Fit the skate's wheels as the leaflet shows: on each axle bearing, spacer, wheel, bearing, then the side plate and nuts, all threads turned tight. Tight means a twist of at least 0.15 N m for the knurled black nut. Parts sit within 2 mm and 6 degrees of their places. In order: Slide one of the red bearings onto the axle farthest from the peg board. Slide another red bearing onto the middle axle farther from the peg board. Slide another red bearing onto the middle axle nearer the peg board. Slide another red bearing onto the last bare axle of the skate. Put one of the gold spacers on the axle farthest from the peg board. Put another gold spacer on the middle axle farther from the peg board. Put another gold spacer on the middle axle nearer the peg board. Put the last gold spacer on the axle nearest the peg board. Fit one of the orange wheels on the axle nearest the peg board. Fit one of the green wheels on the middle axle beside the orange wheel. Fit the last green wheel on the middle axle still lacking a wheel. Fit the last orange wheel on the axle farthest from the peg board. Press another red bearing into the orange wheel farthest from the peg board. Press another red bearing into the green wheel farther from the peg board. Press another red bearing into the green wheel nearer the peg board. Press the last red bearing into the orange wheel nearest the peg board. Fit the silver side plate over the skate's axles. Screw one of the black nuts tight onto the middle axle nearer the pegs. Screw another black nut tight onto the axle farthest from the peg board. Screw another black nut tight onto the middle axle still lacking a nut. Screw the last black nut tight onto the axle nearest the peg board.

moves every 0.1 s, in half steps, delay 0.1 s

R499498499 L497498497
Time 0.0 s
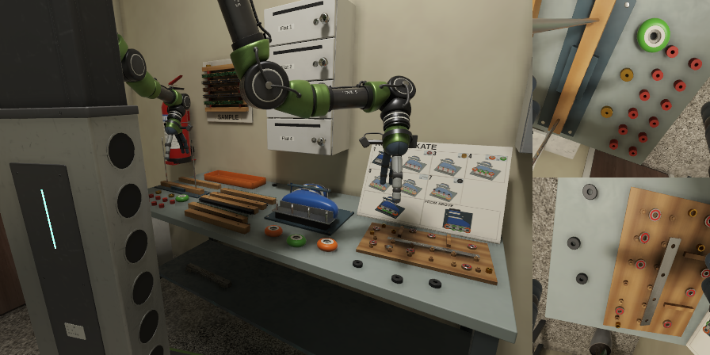C516 R577558425500600500525500597126t500425646i512574647m488574647e497495423 L397558571500600500475500403126t500575645i512426647m488426647e381471509

R487484509500490497500 L489488515507494499500
R469462528500474492500 L475474541516484499500
R451446547500450492500 L452456573528472499500
R439440560500428500500 L431440594537460499500
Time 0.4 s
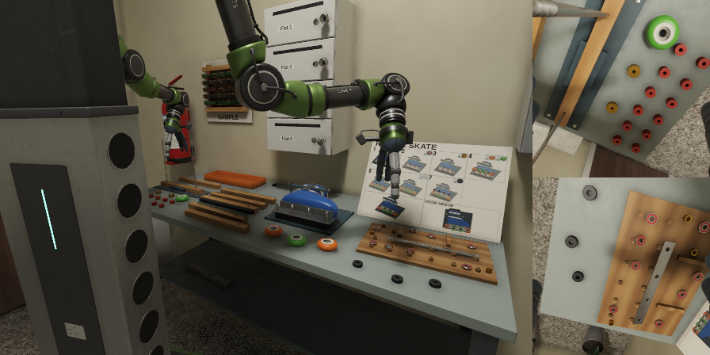C516 R575554427502600500517499599126t500425646i512574647m488574647e494496423 L395555575500600505480505402126t500575645i512426647m488426647e380472509

R431446567498410504500 L411426602543452499500
R428454570498402507500 L401418597545448500500
R428462570498400504500 L392414584544446498500
R430464571500400503500 L386412570543444499500
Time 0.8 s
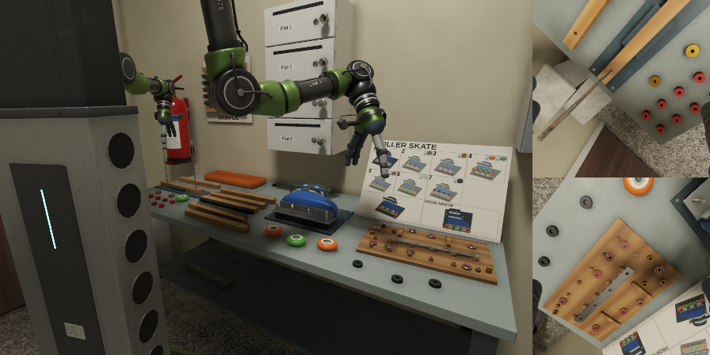C516 R564546439501600500466500594126t500425646i512574647m488574647e480498421 L381543592496596528507529404126t500575645i512426647m488426647e373474508

R430464571500400500500 L378412556541442498500
R430462571500400500500 L372412543540440496500
R430460571501400501500 L364414525539440495500
R431456570501400501500 L359416511536438495500
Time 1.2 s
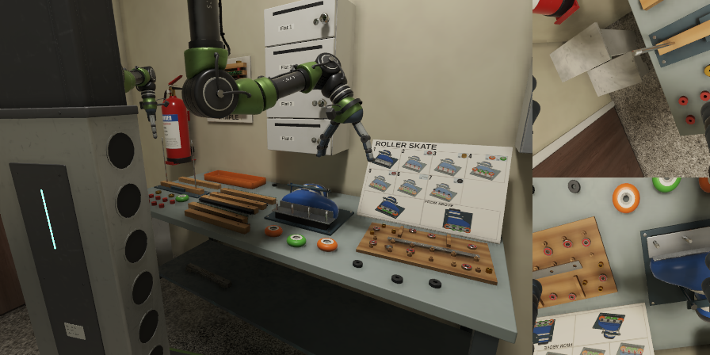C516 R550538453500600499415501553126t500425646i512574647m488574647e466498414 L357526603482586548542551425126t500575645i512426647m488426647e362478503

R436446563501410501500 L359422493534436493500
R443432556503424500500 L357426478533434492500
R460440542503450500500 L358436459532434490500
R478462523501472501500 L360440443530432489500
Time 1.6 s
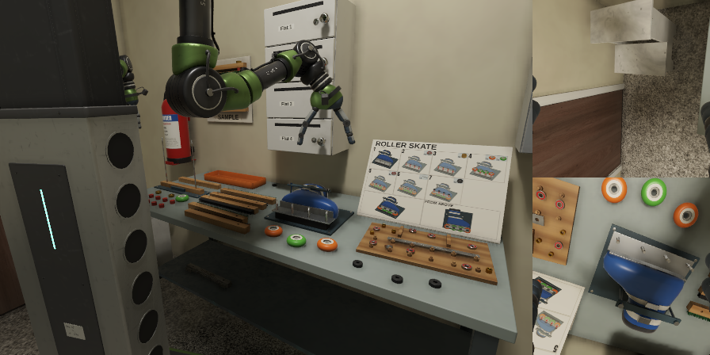C516 R541530463500600499401500511126t500425646i512574647m488574647e462498409 L335515602468578554565559453126t500575645i512426647m488426647e356482498

L364452426528432486500
L370460412526430484500
L378472397524430481500
L387482386522428480500
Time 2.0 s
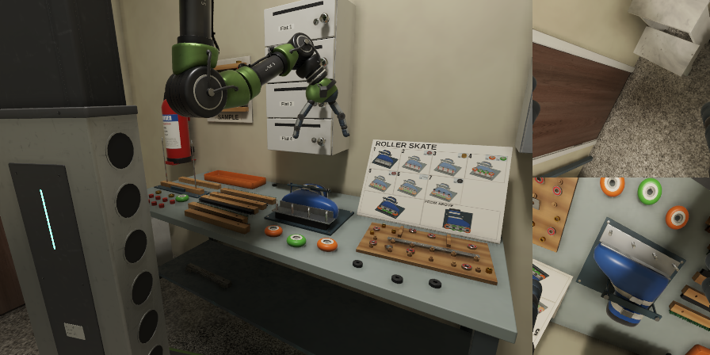C516 R539527465500600499400500503126t500425646i512574647m488574647e462498409 L311507590453573550582557493126t500575645i512426647m488426647e350487489

L398496374520428477500
R500500497 L409508366517430474500
L424520359514430471500
L438530354513430470500
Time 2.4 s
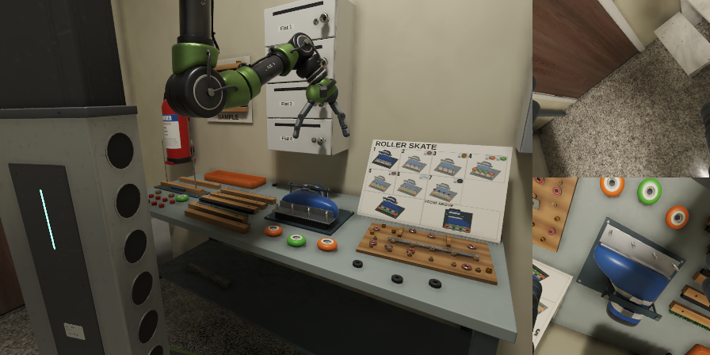C516 R539527465500600500400500503126t500425646i512574647m488574647e462498409 L292507566446576535583541539126t500575645i512426647m488426647e348493472

L456542349510430467500
L471550348510430464500
L488558349508430461500
L504566351506432459500
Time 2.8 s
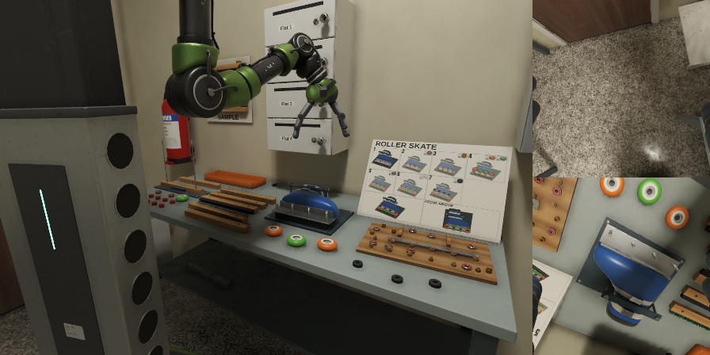C516 R539527465500600500400500503126t500425646i512574647m488574647e462498409 L286515540452586518566522572126t500575645i512426647m488426647e354497457

L519572357504432456500
L533576360502434455500
L550576367501434453500
L563578373501436450500
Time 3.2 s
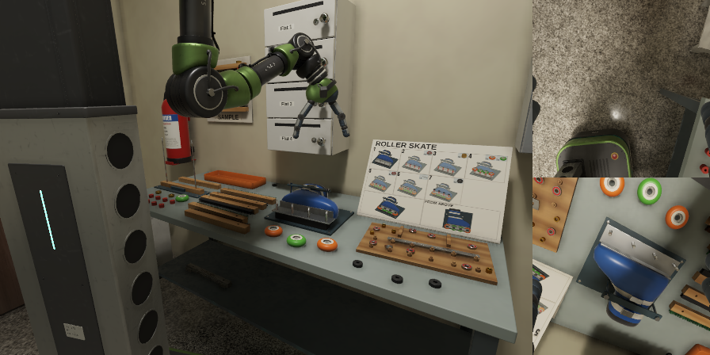C516 R539527465500600500400500503126t500425646i512574647m488574647e463498409 L290527518469595506541507591126t500575645i512426647m488426647e361499447

L573574386501440453500
L573568402501446456500
L559550431500460467500
hold
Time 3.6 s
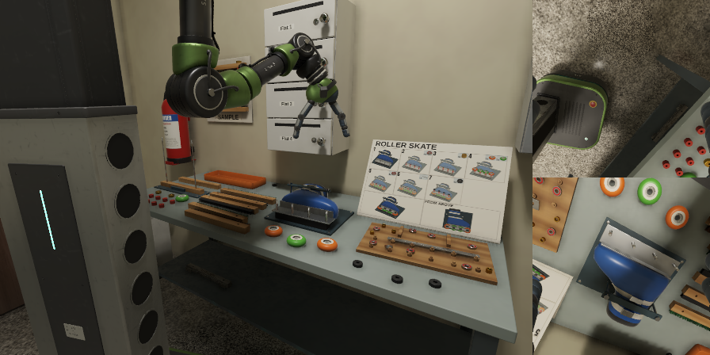C516 R539527465500600500400500503126t500425646i512574647m488574647e463498409 L303540498497600501505499600126t500575645i512426647m488426647e378497437

L512510486499492493500
hold
hold
hold
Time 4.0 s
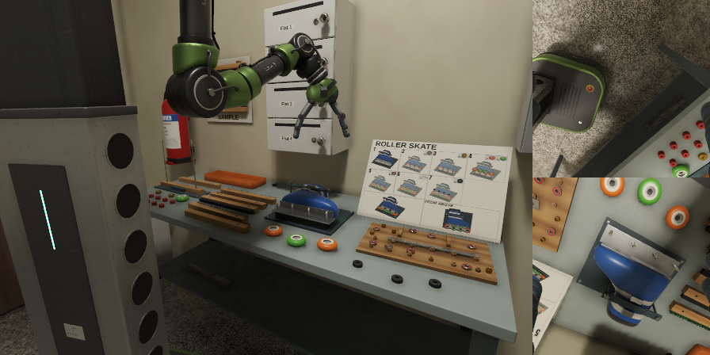C516 R539527465500600500400500503126t500425646i512574647m488574647e463498409 L305542497500600500501500600126t500575645i512426647m488426647e379497437

hold
hold
R500498497 L500498497
R500498497
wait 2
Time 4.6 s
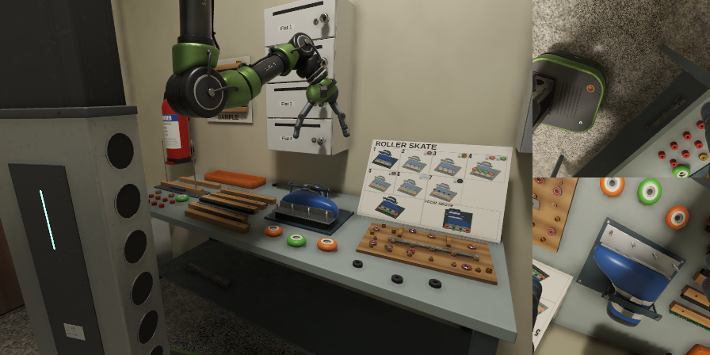C516 R539527465500600500400500503126t500425646i512574647m488574647e463498409 L305541496500600500501500600126t500575645i512426647m488426647e379497437

B500499499
B501492493
B503480482
B506466469
B507455458
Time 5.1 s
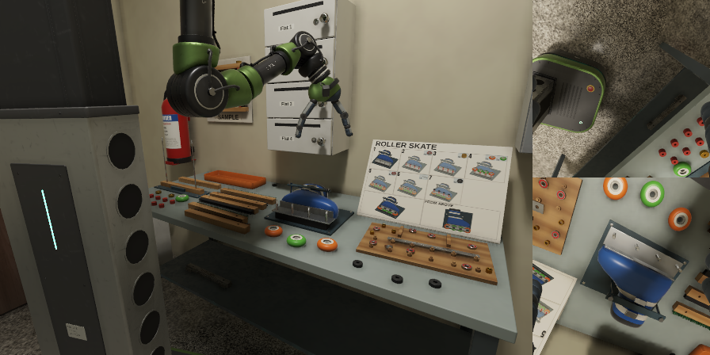C516 R544526460500600499400500507126t500425646i512574647m488574647e469498406 L311542500501600500505500600126t500575645i512426647m488426647e388497437

L514492497 B508446449
B508440444
B509437442
B508439444
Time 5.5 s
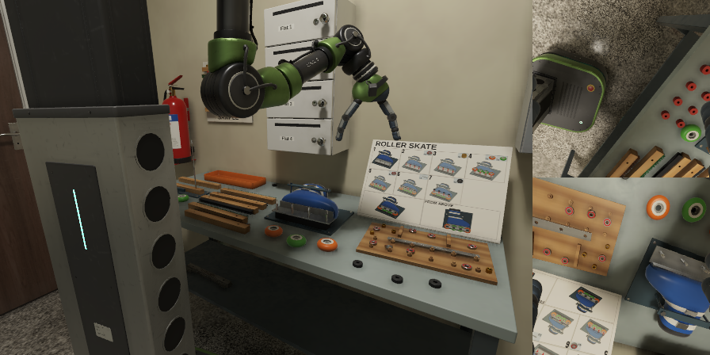C516 R571527441499600500402500519126t500425646i512574647m488574647e486498398 L344541509500600500517500599126t500575645i512426647m488426647e408497438

B508444448
B507452455
B506463464
B504476476
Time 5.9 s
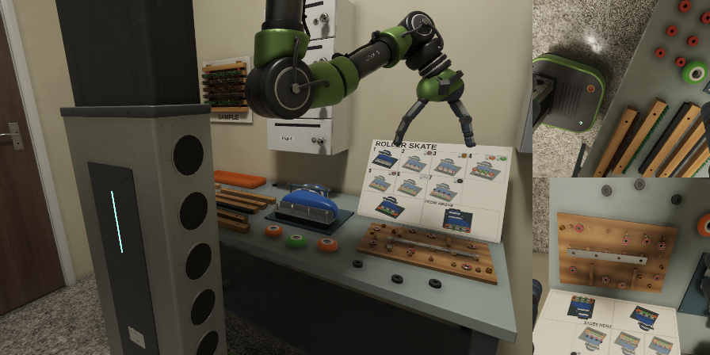C516 R599527410499600500406499535126t500425646i512574647m488574647e509498381 L387541514500600500533500594126t500575645i512426647m488426647e439497435

B502489489
hold
hold
hold
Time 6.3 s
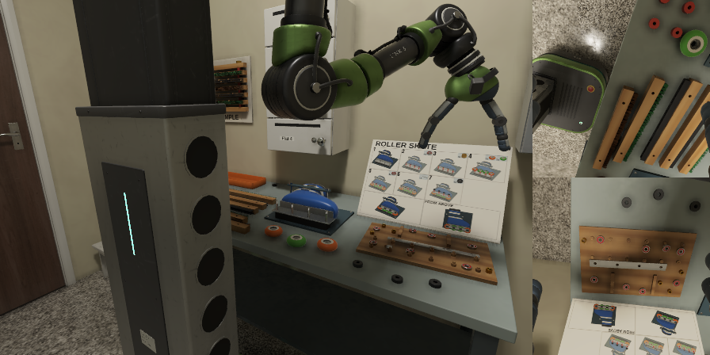C516 R603527405499600500407499538126t500425646i512574647m488574647e511498379 L394541515500600500536500593126t500575645i512426647m488426647e442497434

hold
hold
hold
hold
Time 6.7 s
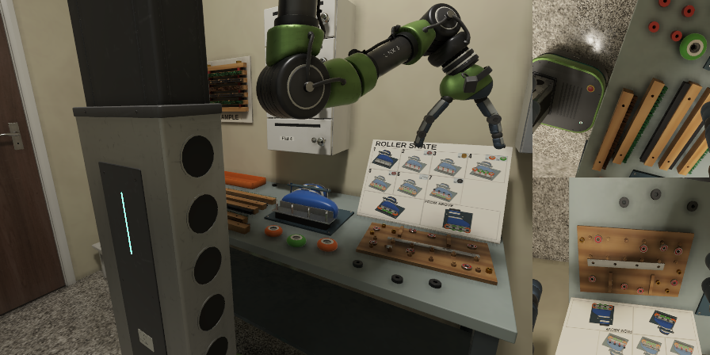C516 R602526405500600500407500538126t500425646i512574647m488574647e511498379 L393541516500600500536500593126t500575645i512426647m488426647e442497434

hold
hold
hold
R498506499e500508500 L498506499e500508500
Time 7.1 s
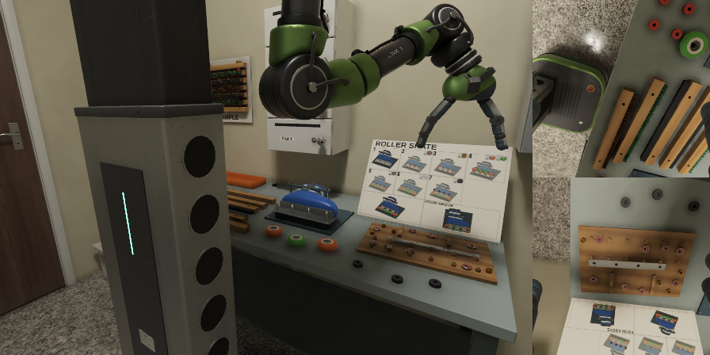C516 R603526405500600500407500538126t500425646i512574647m488574647e511498379 L394541515500600500536500593126t500575645i512426647m488426647e442497434

R501520498e500520500 L501520498e500520500
R501540498e500536500 L501538498e500536500
R501554498e498546499 L501554498e501546498
R498562499e496552498 L498562499e501552498
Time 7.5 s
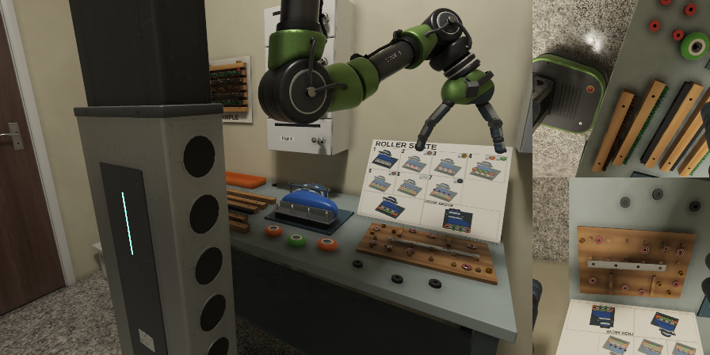C516 R603531405499600500407500538126t500425646i512574647m488574647e511503379 L394545515500600500536500593126t500575645i512426647m488426647e442502434

R498560499e496552498 L498560499e501554498
R498554499e498552499 L498554499e500554500
R499552497e500552500 L498552499e500552500
R499550497e500552500 L499550497e500552500
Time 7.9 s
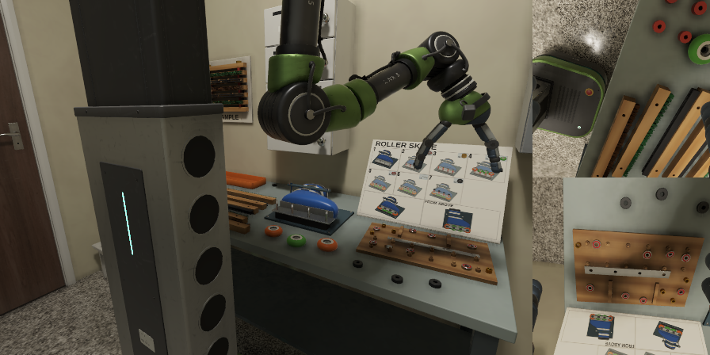C516 R602540405500600500407500538126t500425646i512574647m488574647e511509379 L394555515500600500536500593126t500575645i512426647m488426647e443509434

R499552497e500552500 L499550497e500552500
R500550500e500552500 L501550498e500552500
R500544500e504552502 L500544500e500552500
R500528500e505546503 L500530500e499546502
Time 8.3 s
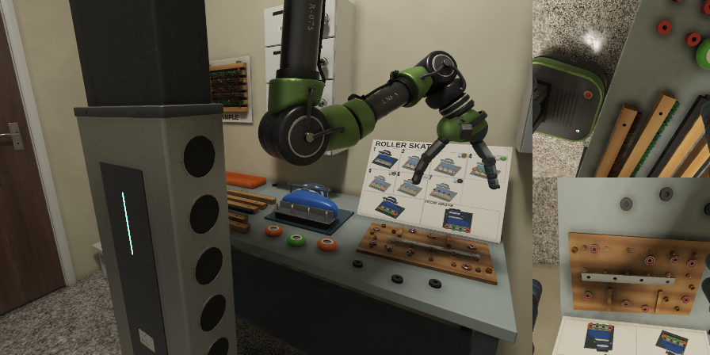C516 R602549405500600500407500538126t500425646i512574647m488574647e511518379 L394564515500600500536500593126t500575645i512426647m488426647e443518434

hold
hold
hold
hold
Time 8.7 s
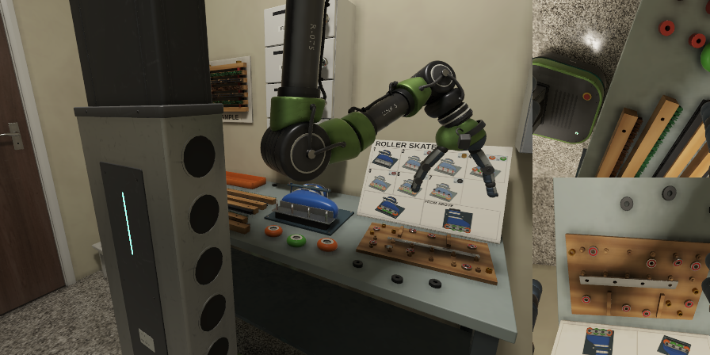C516 R603552405500600500407500538126t500425646i512574647m488574647e512524379 L394567515500600500536500593126t500575645i512426647m488426647e442523434

hold
E502499
E516490
E536478
E552468
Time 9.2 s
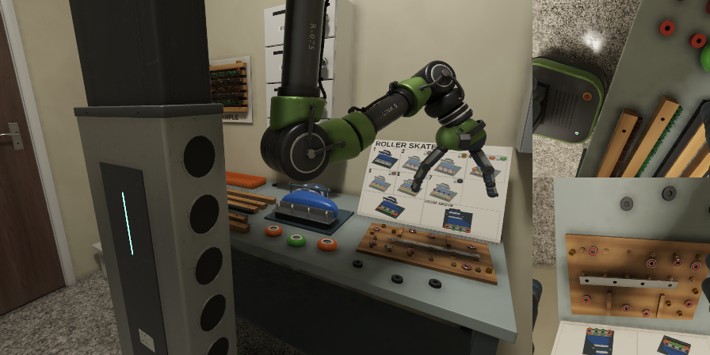C516 R603552405500600500407500538126t500425646i512574647m488574647e511524379 L394567515500600500536500593126t500575645i512426647m488426647e442523434

E548471
hold
R498500499
hold
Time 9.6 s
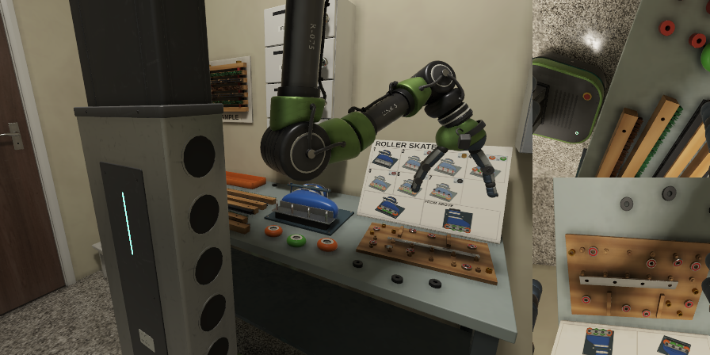C516 R603552405500600500407500538126t500425646i512574647m488574647e511524379 L394567515500600500536500593126t500575645i512426647m488426647e442523434

hold
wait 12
R503506500t500508500i500492500m500492500
R504512501500502500500t500512500i500488500m500488500
R509520505t500511500i500489500m500489500
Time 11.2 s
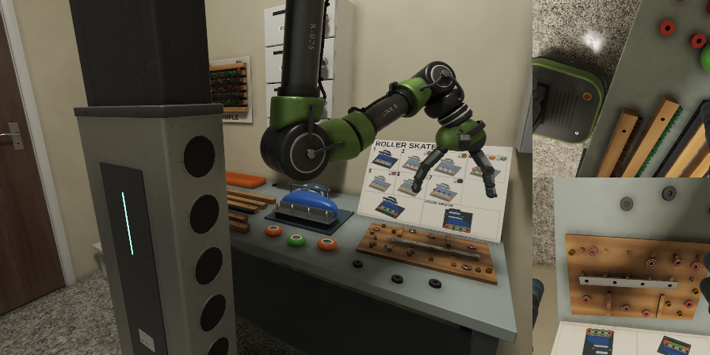C516 R603553405500600500407500538123t500429646i512569647m488569647e511524379 L394567515500600500536500593126t500575645i512426647m488426647e442523434

R512526508500504500500t500510499i500490499m500490499
R515530510500506500500t500511500i500489500m500489500
R518534513500508500500t500511500i500489500m500489500
R524536518501512498500t500512500i500488500m500488500
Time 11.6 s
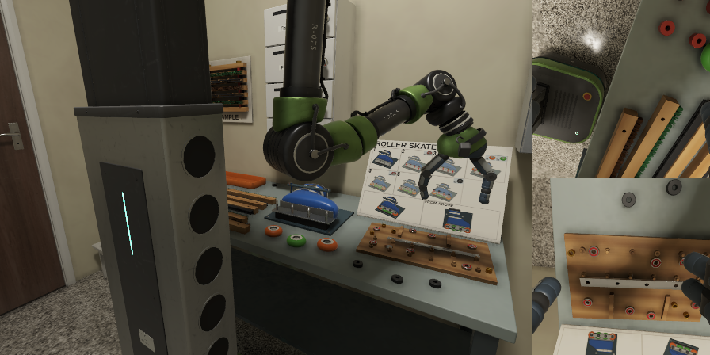C516 R605558407499600500409499541092t500445646i512554647m488554647e514524380 L394567515500600500536500593126t500575645i512426647m488426647e442523434

R529536522501514498500t500511498i500489497m500489497
R533536523500518500500t500511494i500489493m500489493
R535534524500518500500t500512488i500487487m500487487
R535532524500520500500t500513486i500488487m500488487
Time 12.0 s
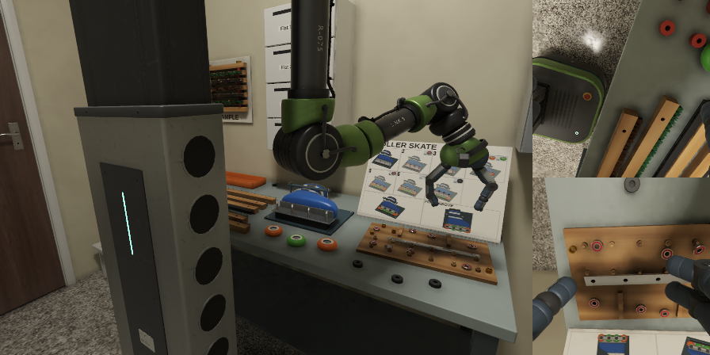C516 R610564410499600500412500548066t500457642i512541642m488541642e518525382 L394567515500600500536500593126t500575645i512426647m488426647e442523434

R536530525501518498500t500512489i500489490m500489490
R538530527501518498500t500511494i500490495m500490495
R538528527500518500500t500510498i500491498m500490498
R538526530500518500500t500506500i500495500m500495500
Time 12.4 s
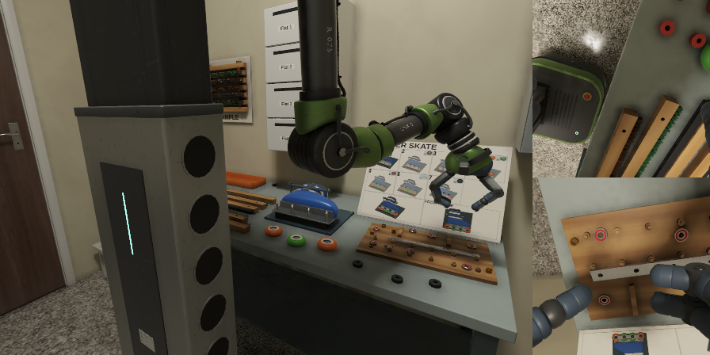C516 R616569415500600500418500557038t500472630i512527631m488527631e525525385 L394567515500600500536500593126t500575645i512426647m488426647e442523434

R539526528500520500500t500505500i500495500m500495500
R539526528501518498500t500503498i500498499m500498499
R539526528501518498500t500509495i500493497m500493497
R538524527500518500500t500503498i500498499m500498499
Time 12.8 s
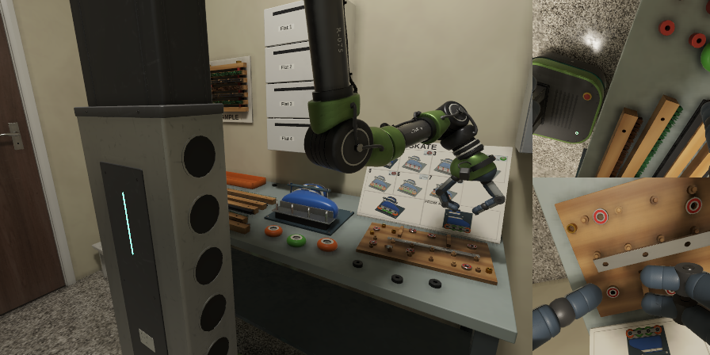C516 R623574420500600500425499566026t500478629i512522630m488521630e533524390 L394567515500600500536500593126t500575645i512426647m488426647e442523434

R538526527500518500500t500506498i500495499m500495499
R538526527500520500500t500497503i500501502m500502502
R536528528501520498500
R535530527501520498500
